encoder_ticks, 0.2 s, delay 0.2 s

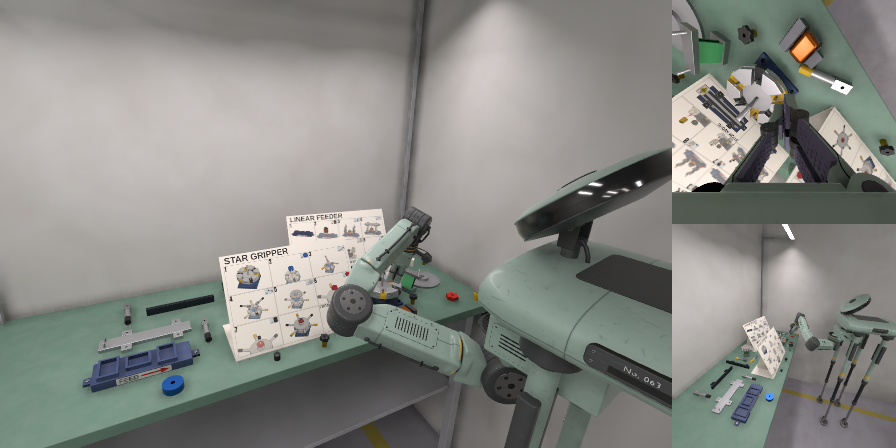R joints -49 103 61 118 -96 -97 -111, 676 -103 1017, 37 -10 -92, -56 77 -31, 0. Torso joints 603. Base. Camera -83 690 1580, 76 -55 -33, -58 -82 3
1489,3217,2742,3393,951,949,790,0,603,0,0,2048

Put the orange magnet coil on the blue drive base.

1464,3113,2737,3387,858,1010,600,48,604,0,0,2048
